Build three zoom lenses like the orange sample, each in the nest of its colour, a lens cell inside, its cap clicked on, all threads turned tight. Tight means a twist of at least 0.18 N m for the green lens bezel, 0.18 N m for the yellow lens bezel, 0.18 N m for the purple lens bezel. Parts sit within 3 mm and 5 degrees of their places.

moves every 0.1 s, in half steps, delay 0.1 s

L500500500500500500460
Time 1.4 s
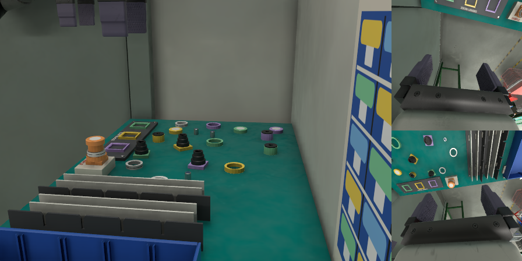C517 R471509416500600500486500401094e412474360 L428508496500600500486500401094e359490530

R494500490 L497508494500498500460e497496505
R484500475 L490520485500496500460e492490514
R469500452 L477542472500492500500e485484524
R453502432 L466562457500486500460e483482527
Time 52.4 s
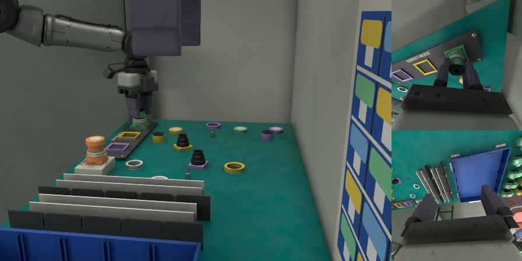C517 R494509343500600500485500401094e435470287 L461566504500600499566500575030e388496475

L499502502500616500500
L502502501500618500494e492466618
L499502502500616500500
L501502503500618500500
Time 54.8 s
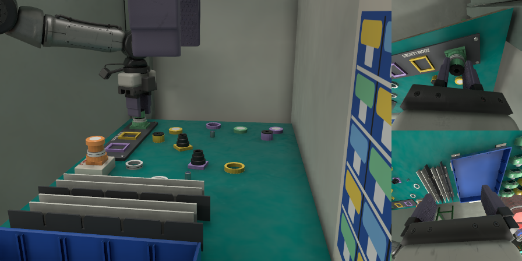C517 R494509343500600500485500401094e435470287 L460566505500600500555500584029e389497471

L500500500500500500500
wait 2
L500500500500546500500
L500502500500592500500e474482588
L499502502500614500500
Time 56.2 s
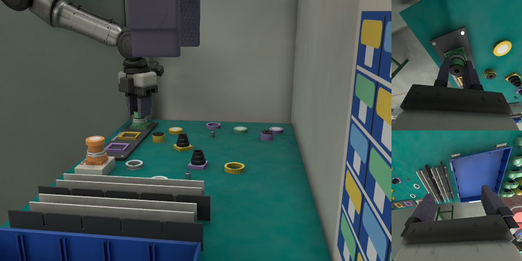C517 R494509343500600500485500401094e435470287 L460566505500600500571500430029e389482519

L500502500500440500500
L499502497500394500500
L501500498500384500500e471542401
L502498501500382500500
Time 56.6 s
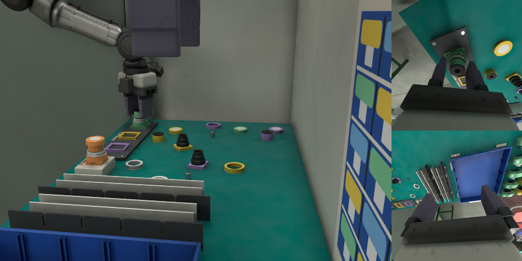C517 R494509343500600500485500401094e435470287 L460566505500600500584500446042e387484513

L502498501500384500500
L500498500500386500500
L501498498500386500483e510530390
L500498500502384501500
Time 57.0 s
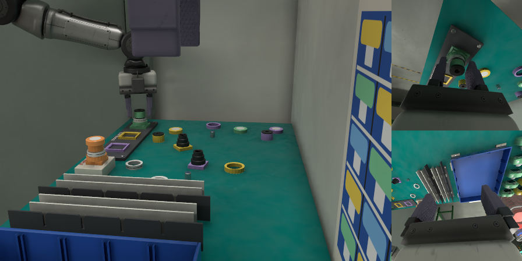C517 R494509343500600500485500401094e435470287 L460566505500600499596500526042e384492491

L500500500502400501500
L501502498502478501500
L502502501503562499500e484486561
L499502506501608498500
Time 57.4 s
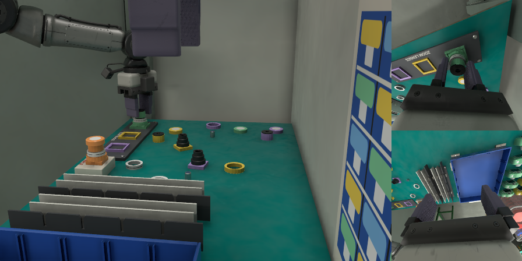C517 R494509343500600500485500401094e435470287 L460566504500600499566500575031e388496475

L498502504500616500500
L502502501500618500500
L502502501500618500494e506464618
L499502502500618500500
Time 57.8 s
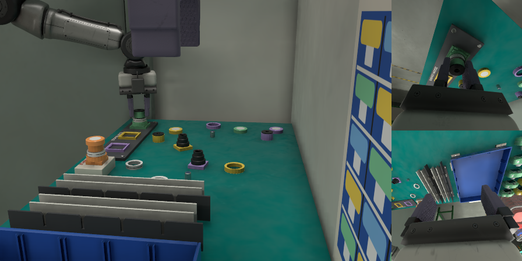C517 R494509343500600500485500401094e435470287 L460566504500600500600500506029e384491496

L499502502500618500500
L502502501500616500500
L502502501500602500513
L502502501500526500500
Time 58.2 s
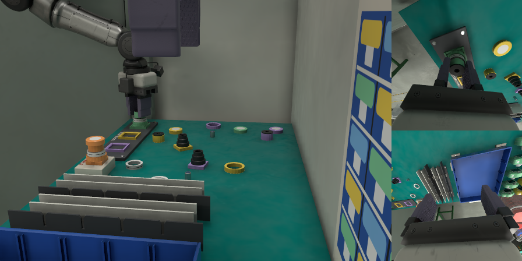C517 R494509343500600500485500401094e435470287 L460566504500600500572500430029e389482519

L502502501500440500500
L500502500500394500500
L500502500500384500500e470540398
L500498500500384500500
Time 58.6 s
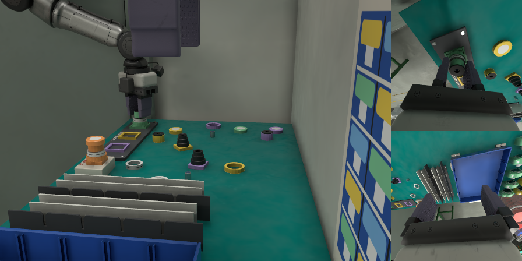C517 R494509343500600500485500401094e435470287 L460566505500600500578500438032e387485514

L500498500500384500500
L501498498502384501500
L501500498502384501482e511532388
L503500499501386498500
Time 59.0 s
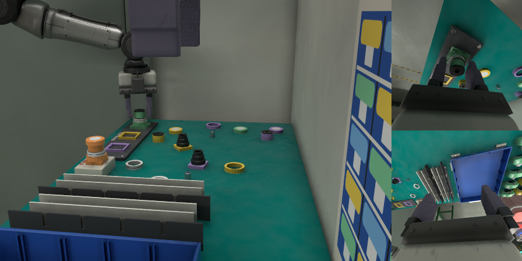C517 R494509343500600500485500401094e435470287 L460566505500600499596500527042e385492491

L499500502501402498500
L500500500502478501500
L502502501502562501500e484488561
L499502502500608500500
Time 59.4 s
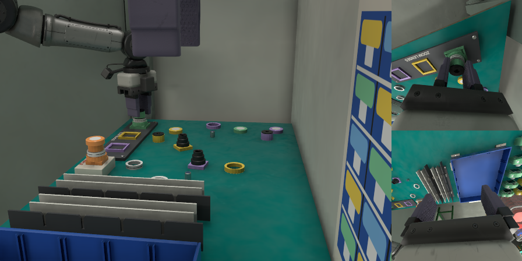C517 R494509343500600500485500401094e435470287 L460566504500600500566500575029e388496475

L500502500500616500494
L501502498500618500500e496466615
L500502500500618500500
L500502500500616500500
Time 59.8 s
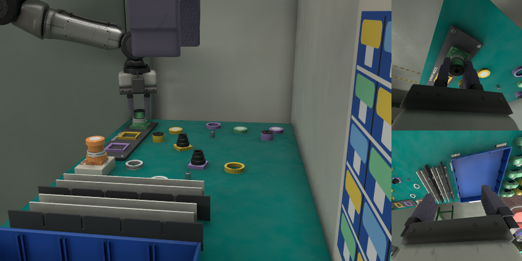C517 R494509343500600500485500401094e435470287 L460566505500600500599500516029e384491497

L500502500500616500500
L500504500500618500500
L500504500500602500513
L500504500500524500500e514490525
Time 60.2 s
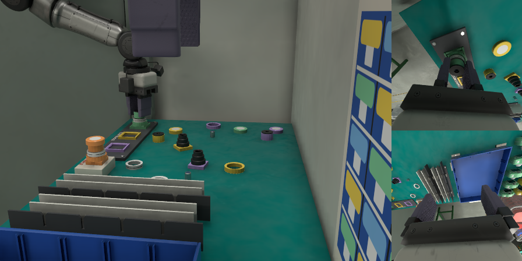C517 R494509343500600500485500401094e435470287 L460566505500600500571500430029e389482519

L500502500500440500500
L499502497500394500500
L498502499500384500500
L500500500500382500500
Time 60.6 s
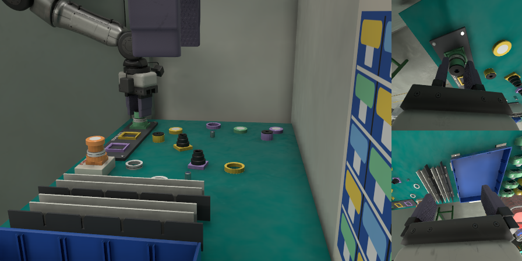C517 R494509343500600500485500401094e435470287 L460566505500600500584500446038e387484514

L500498500500384500500
L500498500500384500500e501534390
L502498501502384501482
L502500501502384501500
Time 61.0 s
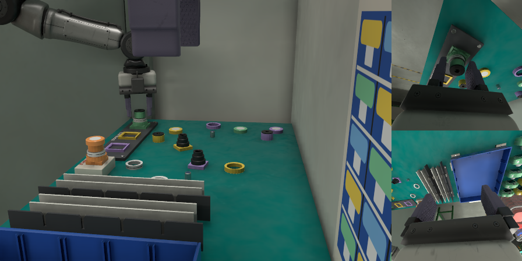C517 R494509343500600500485500401094e435470287 L460566505500600499596500526042e384492491

L499500497500394500500e527522401
L499500497500432500500
L499500502
hold
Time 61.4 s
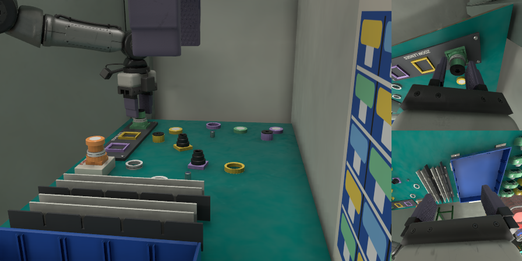C517 R494509343500600500485500401094e435470287 L460566504500600499556500583035e389497472

hold
hold
L500500500500500500495
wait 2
L500502500500546500500
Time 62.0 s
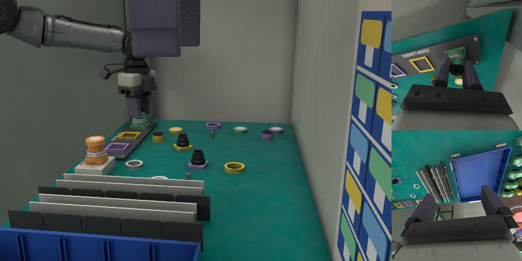C517 R494509343500600500485500401094e435470287 L460566505500600500555500584028e389497472

L502502501500592500500
L499502502500614500500e474474610
L500502500500616500500
L500502500500618500500
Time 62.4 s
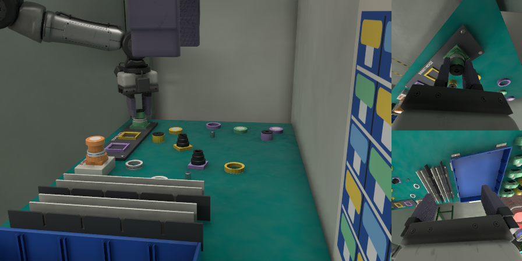C517 R494509343500600500485500401094e435470287 L460566505500600500593500536028e385494485

L500504500500616500500e505464615
L500504500501618498500
L500504500500618500500
L500504500500618500500
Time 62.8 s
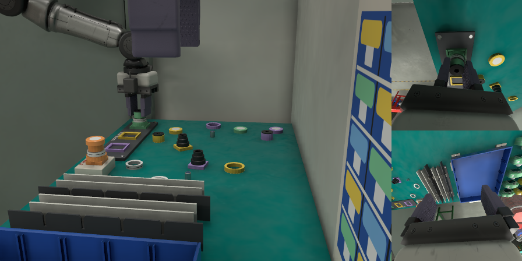C517 R494509343500600500485500401094e435470287 L460566505500600500589500455028e386487508

L500504500500600500513
L500504500500524500500
L500504500500440500500
L499504497500394500500
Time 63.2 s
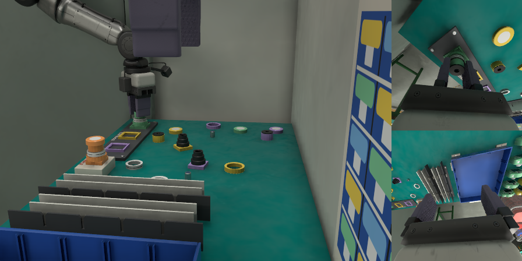C517 R494509343500600500485500401094e435470287 L460566505500600500564500424033e391480523

L499500497500384500500e470540398
L502498501502384501500
L501498503502384501500
L498500499500386500500
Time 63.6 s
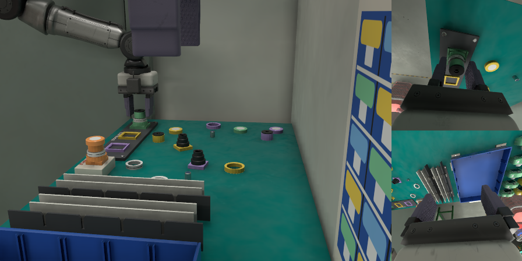C517 R494509343500600500485500401094e435470287 L461566505500600500600500496041e385489503

L498500499501386498483e507530391
L500500500502386501500
L502500501502400501500
L503500499500478500500
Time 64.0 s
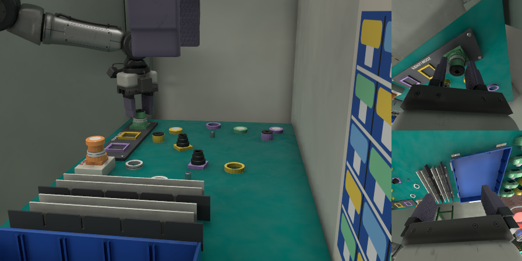C517 R494509343500600500485500401094e435470287 L460566505500600500571500570035e386495480

L500502500500562500500e484486561
L499502502502608501500
L499502502502616501500
L500502500500618500494e493466616
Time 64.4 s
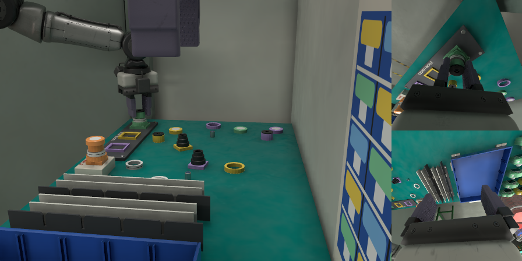C517 R494509343500600500485500401094e435470287 L460566505500600500593500537029e385494485

L500502500498618499500
L500502500500618500500
L500502500500618500500
L500504500500618500500
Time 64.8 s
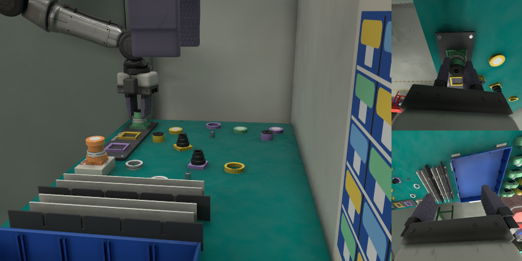C517 R494509343500600500485500401094e435470287 L460566505500600500590500456029e386487508

L500504500500602500513
L500504500500524500500e514490525
L500502500500440500500
L498502499500396500500
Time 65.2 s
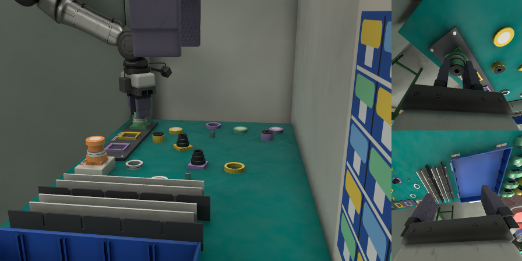C517 R494509343500600500485500401094e435470287 L460566505500600500559500419029e391480523

L500502500500386500500
L502500501500384500500
L501498498500384500500
L498498499500384500500e499534389
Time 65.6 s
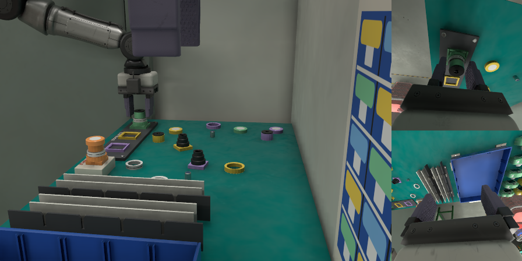C517 R494509343500600500485500401094e435470287 L460566505500600500600500495042e385489503

L500498500502384501482
L502500501502386501500
L501500498502402501500e523520408
L501502498500478500500
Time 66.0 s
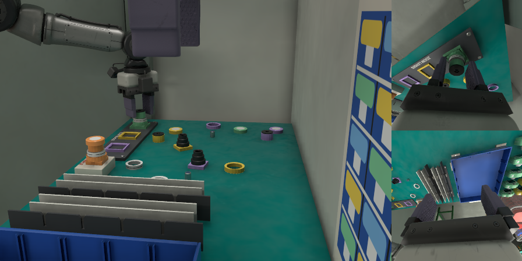C517 R494509343500600500485500401094e435470287 L460566505500600499571500570038e387496479

L501502503503562499500
L498502504501608498500e476476602
L499502502500616500500
L499502502500616500494
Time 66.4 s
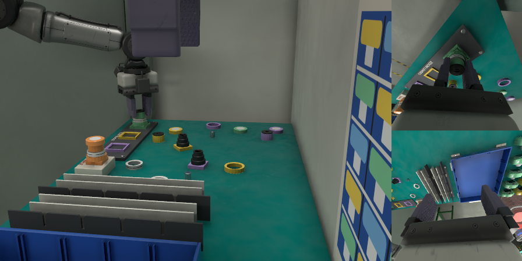C517 R494509343500600500485500401094e435470287 L460566504500600500593500537029e385494485

L499502502500618500500e507462616
L499502502500620500500
L501502503500618500500
L502504501500618500500
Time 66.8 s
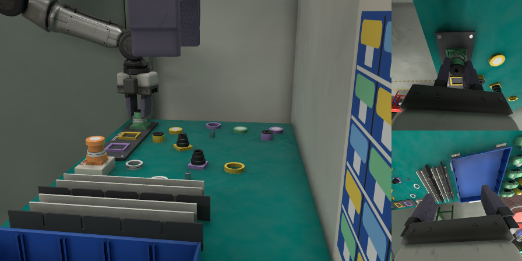C517 R494509343500600500485500401094e435470287 L460566504500600500590500456029e386487508

L500504500502602501513
L500504500500526500500
L502502501500442500500
L500502500500396500500e466538414
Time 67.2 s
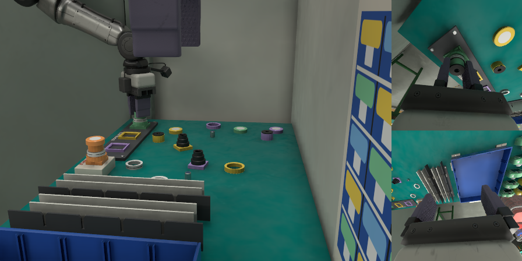C517 R494509343500600500485500401094e435470287 L460566505500600500559500420029e391481522

L500502500501386498500
L500500500501384498500
L501498498500384500500
L501498498500384500500e500534392
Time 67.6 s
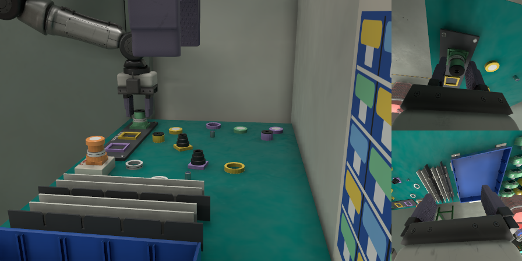C517 R494509343500600500485500401094e435470287 L460566505501600500600499496042e385489502

L500498500502386501483
L499500502502386501500
L500500500500394500500
L501500498500432500500
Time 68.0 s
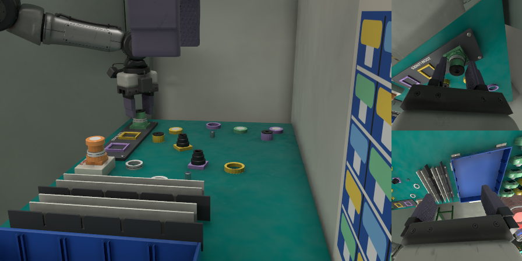C517 R494509343500600500485500401094e435470287 L460566505500600500571500571037e387495479

L500500500502474501500
Le499500502
hold
L500500500500500500494
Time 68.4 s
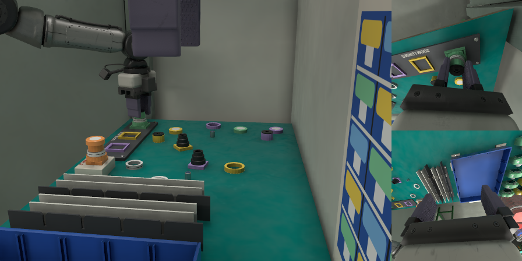C517 R494509343500600500485500401094e435470287 L460566505500600500554500584029e389497471

hold
hold
L500500500500548500500
L502502501500594500500
L499502502500614500500e475474613
